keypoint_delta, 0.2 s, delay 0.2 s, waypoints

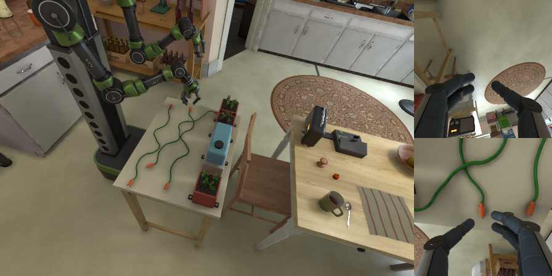R -8 804 922, 0 100 7, -100 0 1, 29, tips 0 -24 145, 12 23 147, -12 22 146. L 47 673 1274, 39 92 8, 37 -23 90, 29, tips 0 23 145, 12 -23 146, -12 -23 146. Base. Camera 877, 9 77 63, 99 -12 0

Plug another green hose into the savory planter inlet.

R502526496496500501505500502t500500500i500500499m500500500 L499500501503498502500500494t500500500i500500500m500500500 B500501500
